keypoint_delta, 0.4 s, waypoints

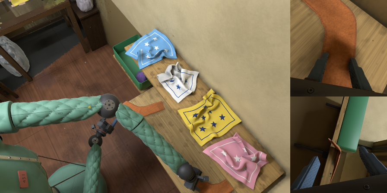R -233 1304 497, 49 0 87, -43 -87 25, 80. L 283 1281 62, 50 82 -28, -49 0 -87, 42. Base. Camera 2079, -2 90 43, 100 2 0

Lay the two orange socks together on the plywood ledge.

R500500500500500500500500500 L501500500504500508494500491 B500500500
